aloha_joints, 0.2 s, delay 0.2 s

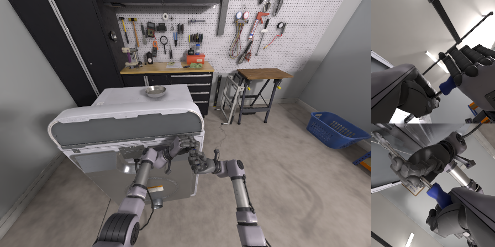R joints 33 1 71 128 -89 99, 557 -37 967, -12 28 95, -4 96 -29, 0, tips 28 63 107, 21 39 63, 5 42 70, -11 34 58, -27 37 51. L joints 49 -4 41 124 -79 -98, 648 -52 902, 18 -98 -3, 0 3 -100, 0, tips 15 -45 123, 21 -52 126, 5 -46 124, -11 -51 121, -30 -54 109. Torso joints 262. Base. Head 0 40. Camera 244 -1 1385, 77 0 -64, 0 -100 0
[0.863, -0.067, 0.709, 2.157, -1.379, -1.708, 0.00, 0.015, -0.045, 0.123, 0.021, -0.052, 0.126, 0.005, -0.046, 0.124, -0.011, -0.051, 0.121, -0.030, -0.054, 0.109, 0.578, 0.011, 1.239, 2.227, -1.553, 1.731, 0.00, 0.028, 0.063, 0.107, 0.021, 0.039, 0.063, 0.005, 0.042, 0.070, -0.011, 0.034, 0.058, -0.027, 0.037, 0.051, 0.262, 0.000, 0.000, 0.000, 0.001, 0.698]

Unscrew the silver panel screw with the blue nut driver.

[0.865, -0.056, 0.711, 2.162, -1.381, -1.705, 0.00, 0.022, -0.084, 0.098, 0.019, -0.025, 0.112, 0.005, -0.038, 0.118, -0.011, -0.046, 0.119, -0.030, -0.054, 0.109, 0.595, 0.026, 1.301, 2.105, -1.555, 1.744, 0.00, 0.029, 0.083, 0.089, 0.022, 0.044, 0.063, 0.005, 0.040, 0.057, -0.012, 0.041, 0.061, -0.027, 0.037, 0.061, 0.263, 0.000, 0.000, 0.000, 0.001, 0.699]
